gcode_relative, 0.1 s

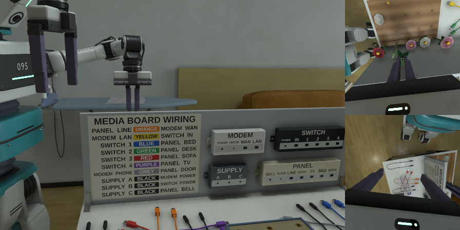R 342 -150 452, 0 0 -100, 0 100 0, 128. L 435 167 293, 4 -14 -99, 95 30 -1, 13. Base. Camera 692 -777 538, -12 97 -23, 99 13 2

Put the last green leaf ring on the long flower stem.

T2 G91 G1 X0.0 Y0.0 Z0.0 A0.0 B0.0 C0.0 S12.1
